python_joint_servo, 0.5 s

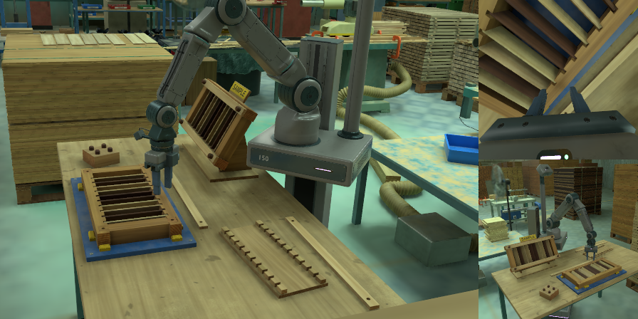R joints 39 41 5 110 -7 30 64, 454 -271 98, -1 0 -100, -100 4 1, 46. Torso joints 613. Base. Camera 1730 534 754, -86 -38 -35, -42 91 4
arm.servo_j([0.676, 0.709, 0.094, 1.924, -0.124, 0.519, 1.117])
arm.gripper.move(0.046)
torso.move(0.613)
base.move(0.000, 0.000, 0.000)

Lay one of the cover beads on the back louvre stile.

arm.servo_j([0.725, 0.635, -0.001, 2.116, -0.004, 0.399, 1.264])
